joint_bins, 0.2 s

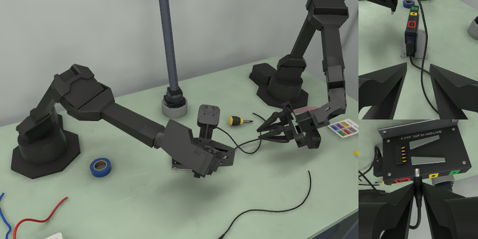R joints 41 44 56 47 102 -108, 328 -46 124, -72 33 -62, -47 -88 8, 9. L joints 25 17 108 63 72 62, 340 145 123, -36 -77 -52, -91 41 2, 26. Camera 778 -288 646, -71 28 -64, 36 93 1

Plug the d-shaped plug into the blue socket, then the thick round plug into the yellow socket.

128 132 125 140 135 124 0 128 128 128 128 128 128 100
